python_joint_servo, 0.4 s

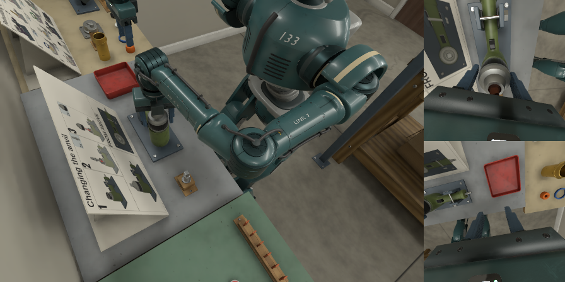R joints 110 69 -96 113 -78 99 -135, 397 -315 221, 0 0 -100, 1 -100 0, 45. L joints 85 6 -85 87 85 -95 -28, 427 -50 122, 0 0 -100, -95 32 0, 66. Torso joints 399. Base. Camera 602 387 737, -37 -40 -83, -83 54 11
right.servo_j([1.923, 1.198, -1.671, 1.979, -1.366, 1.728, -2.358])
right.gripper.move(0.045)
left.servo_j([1.483, 0.104, -1.479, 1.521, 1.480, -1.652, -0.490])
left.gripper.move(0.066)
torso.move(0.399)
base.move(0.000, 0.000, 0.000)

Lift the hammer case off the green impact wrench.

right.servo_j([1.920, 1.199, -1.673, 1.980, -1.368, 1.725, -2.358])
left.servo_j([1.493, 0.104, -1.495, 1.516, 1.495, -1.639, -1.412])
torso.move(0.400)
